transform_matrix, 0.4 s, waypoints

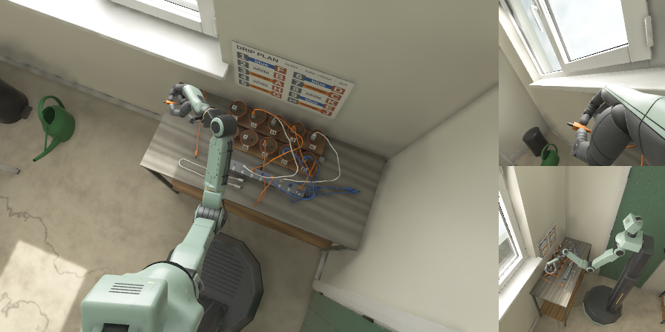R 618 332 315, -30 78 -54, 91 41 9, 0, tips 23 41 128, 25 67 131, 8 53 76, -13 51 67. Base. Camera 231 -148 1519, 22 10 -97, 38 -92 0
matrix: -0.295 0.907 -0.299 0.618 0.465 0.410 0.785 0.332 0.835 0.092 -0.543 0.315; gripper: 0.000; thumb: 0.023 0.041 0.128; index: 0.025 0.067 0.131; middle: 0.008 0.053 0.076; ring: -0.013 0.051 0.067
base: 0.000 0.000 0.000

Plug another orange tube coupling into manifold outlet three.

matrix: -0.134 0.981 -0.137 0.595 0.418 0.181 0.890 0.311 0.899 0.062 -0.434 0.405; gripper: 0.001; thumb: 0.024 0.049 0.125; index: 0.026 0.059 0.126
base: 0.000 0.000 -0.001
